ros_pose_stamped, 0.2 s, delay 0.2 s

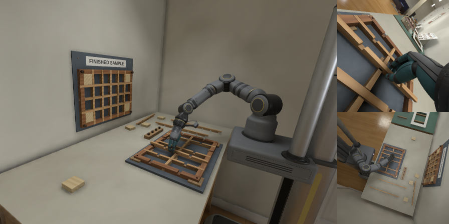R 425 190 843, 7 3 -100, 3 100 3, 7, tips 13 30 104, 20 49 105, 5 49 105. Base. Camera 161 879 1236, 39 -88 -27, -90 -43 9
pose: {position: {x: 0.4250, y: 0.1899, z: 0.8428}, orientation: {x: 0.014, y: 0.999, z: 0.015, w: 0.035}}
gripper: {position: 0.0068}
thumb: {thumb_x: 0.0130, thumb_y: 0.0296, thumb_z: 0.1043}
index: {index_x: 0.0205, index_y: 0.0490, index_z: 0.1055}
middle: {middle_x: 0.0054, middle_y: 0.0491, middle_z: 0.1053}
base: {forward: 0.0000, left: 0.0000, turn_left: 0.000}

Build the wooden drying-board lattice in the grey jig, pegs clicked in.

pose: {position: {x: 0.4259, y: 0.1903, z: 0.8360}, orientation: {x: -0.016, y: 1.000, z: 0.016, w: 0.021}}
gripper: {position: 0.0000}
thumb: {thumb_x: 0.0147, thumb_y: 0.0450, thumb_z: 0.0985}
index: {index_x: 0.0186, index_y: 0.0402, index_z: 0.1024}
middle: {middle_x: 0.0045, middle_y: 0.0414, middle_z: 0.1021}
base: {forward: 0.0000, left: -0.0001, turn_left: 0.000}
